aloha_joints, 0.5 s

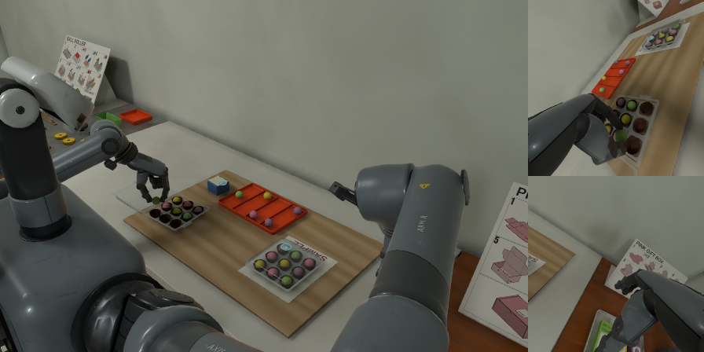R joints 55 118 -42 117 -81 61 -146, 481 -325 242, -1 1 -100, 99 -13 -1, 96, tips 17 -13 122, 29 106 123, 6 107 125, -18 107 121. L joints -21 61 27 128 77 -73 -9, 438 409 75, -1 1 -100, -89 45 1, 8, tips 16 -28 124, 25 -63 125, 6 -44 71, -13 -41 63. Torso joints 536. Camera -87 -590 750, 60 63 -49, 72 -69 -1
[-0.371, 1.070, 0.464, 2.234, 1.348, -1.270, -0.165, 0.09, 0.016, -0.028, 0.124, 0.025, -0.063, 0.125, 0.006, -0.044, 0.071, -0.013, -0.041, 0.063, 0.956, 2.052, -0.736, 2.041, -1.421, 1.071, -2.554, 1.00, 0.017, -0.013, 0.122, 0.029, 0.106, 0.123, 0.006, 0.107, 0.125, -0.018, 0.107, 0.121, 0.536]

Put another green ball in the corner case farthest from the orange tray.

[-0.406, 1.044, 0.490, 2.248, 1.339, -1.264, -0.181, 0.00, 0.017, -0.031, 0.123, 0.025, -0.060, 0.125, 0.006, -0.044, 0.071, -0.013, -0.041, 0.063, 0.956, 2.052, -0.736, 2.042, -1.423, 1.071, -2.553, 1.00, 0.017, -0.013, 0.122, 0.029, 0.106, 0.124, 0.006, 0.107, 0.125, -0.018, 0.107, 0.121, 0.536]
